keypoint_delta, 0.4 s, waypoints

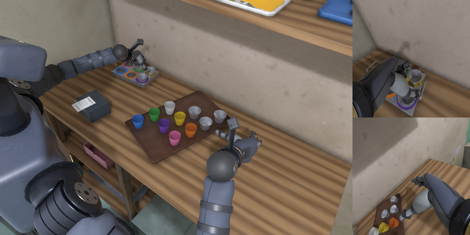R 207 596 517, -11 47 88, 99 14 6, 96, tips 15 -12 123, 21 106 124, 4 106 125, -13 107 122, -28 104 102. L -136 776 1146, 56 82 10, 19 -1 -98, 45, tips 15 -6 124, 15 -88 126, 6 -43 74, -10 -40 66, -21 -39 60. Base. Camera 863, 2 71 70, 100 -3 0

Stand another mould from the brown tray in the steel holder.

R500500500 L604485394469516487486514480t500500500i500500500m500500500r500500499l500500500 B500500500
